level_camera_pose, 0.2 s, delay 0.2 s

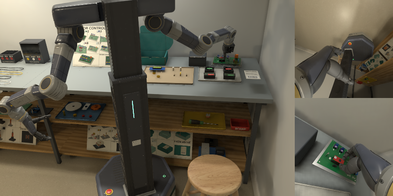R 499 690 1720, -1 100 0, 33 1 95, 5, tips 16 33 124, 16 61 126, 7 45 63, -10 43 56, -22 42 50. L -576 797 1132, 77 38 52, 7 -85 52, 96, tips 15 12 123, 21 -106 124, 4 -106 125, -13 -107 122, -28 -104 102. Base. Camera 1545, -3 50 87, 100 6 0
R625673680499600500533501595005t500500500i500500500m500500500r500500500l500500500 L356699533577538552507415552096t500500500i500500500m500500500r500500500l500500500 B500500500

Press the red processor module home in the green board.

R625673680499600500532500595000t501511497i502488496m500499500l501499500
